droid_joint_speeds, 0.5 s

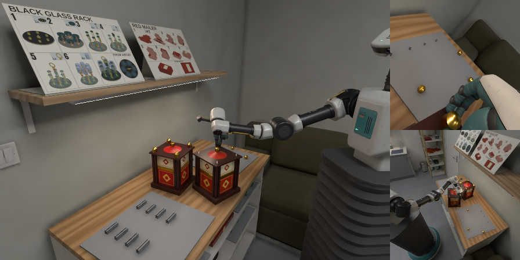R joints 62 2 36 -36 -108 101, 592 -355 238, 0 0 -100, -37 -93 1, 22, tips 15 26 124, 24 63 126, 6 63 125, -10 43 56, -22 42 50. Torso joints 443. Base. Camera 790 782 724, -5 -94 -33, -100 6 0

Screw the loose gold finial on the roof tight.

[-0.51, 0.04, 1.02, 0.09, 0.33, -1.32, 0.70, 0.000, -0.002, 0.001, 0.000, 0.009, 0.000, 0.000, 0.008, 0.000, 0.001, -0.003, 0.011, 0.001, -0.004, 0.010, 0.000, 0.000, 0.000, 0.000]
